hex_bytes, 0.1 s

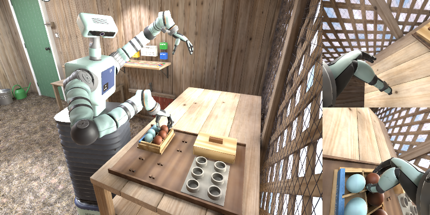R 3 483 798, 1 100 -3, 93 0 36, 33, tips 13 15 104, 18 60 105, 3 61 106. L 115 163 1076, 0 100 0, -99 0 14, 81, tips 13 10 103, 18 -89 104, 3 -90 105. Base. Camera 550, -1 42 91, 100 2 0

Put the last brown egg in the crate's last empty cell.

8047FD80C800800800C5A800800800800800800800800800800800800800800800000800800800800800800800800800800800800
